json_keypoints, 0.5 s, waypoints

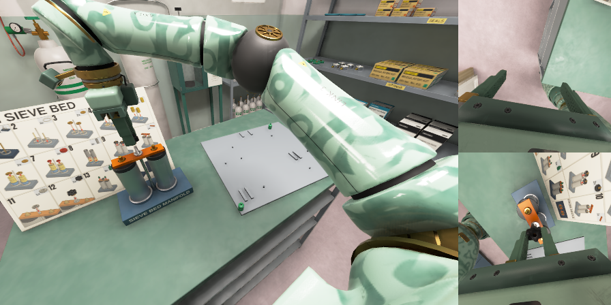R 561 -36 236, 0 0 -100, 97 -23 0, 27. L 409 407 232, 0 0 -100, 0 -100 0, 110. Base. Head -34 40. Camera 162 -48 460, 63 -43 -65, -56 -83 0
{"right": {"points": [561.6, -36.2, 356.5, 538.3, -30.9, 236.6, 584.0, -41.5, 236.4]}, "left": {"points": [409.6, 406.7, 352.2, 409.5, 341.7, 232.2, 409.4, 471.7, 232.2]}, "base": [0.0, 0.0, 0.000], "head": [-0.598, 0.701]}

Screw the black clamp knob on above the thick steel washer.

{"right": {"points": [562.5, -37.8, 342.5, 552.3, -35.6, 222.6, 571.8, -40.1, 222.5]}, "left": {"points": [409.4, 406.5, 352.2, 409.4, 341.5, 232.3, 409.3, 471.5, 232.2]}, "base": [0.1, 0.1, 0.000], "head": [-0.596, 0.701]}
